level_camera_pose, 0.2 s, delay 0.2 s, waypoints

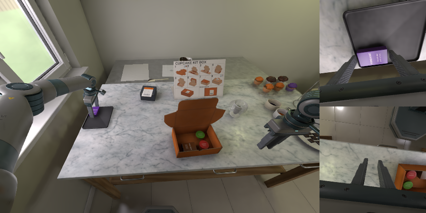R 477 513 264, 0 100 -1, -100 0 -4, 30. L -480 649 613, -21 98 -1, 6 0 -100, 98. Base. Camera 1575, 0 70 71, 100 0 0
R619628316500600499400500496030 L380662403479598499506500400098 B500500500

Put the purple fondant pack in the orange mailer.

R619628316500600500400500495030 L380663403479598499505500400058
